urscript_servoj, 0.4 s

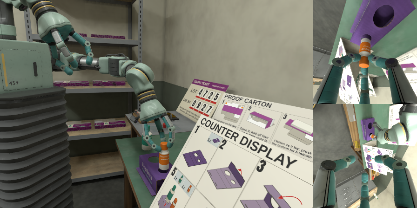R joints 117 33 -84 114 -124 105 -136, 505 -92 391, 51 14 -85, 85 7 52, 54, tips 0 -35 146, 30 17 146, -30 17 147. L joints 89 9 -95 56 -125 72 142, 732 34 143, 46 -13 -88, -28 92 -28, 22, tips 0 17 147, 17 -9 147, -17 -10 146. Torso joints 364. Base. Camera 956 -517 413, -41 88 -22, 90 43 3
servoj([2.0430, 0.5833, -1.4728, 1.9966, -2.1564, 1.8273, -2.3745]) # right
rq_move(159) # right
set_thumb([0.000, -0.035, 0.146]) # right
set_index([0.030, 0.017, 0.146]) # right
set_middle([-0.030, 0.017, 0.147]) # right
servoj([1.5457, 0.1613, -1.6536, 0.9747, -2.1770, 1.2491, 2.4772]) # left
rq_move(216) # left
set_thumb([0.000, 0.017, 0.147]) # left
set_index([0.017, -0.009, 0.147]) # left
set_middle([-0.017, -0.010, 0.146]) # left
set_torso([0.364])
set_base([0.000, 0.000, 0.0000])

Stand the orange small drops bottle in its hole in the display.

rq_move(158) # right
set_index([0.030, 0.018, 0.146]) # right
set_middle([-0.031, 0.017, 0.147]) # right
servoj([1.5153, 0.1403, -1.6482, 0.9077, -2.1486, 1.2428, 2.4258]) # left
rq_move(243) # left
set_thumb([0.001, 0.007, 0.143]) # left
set_index([0.004, 0.000, 0.140]) # left
set_middle([-0.008, -0.005, 0.143]) # left
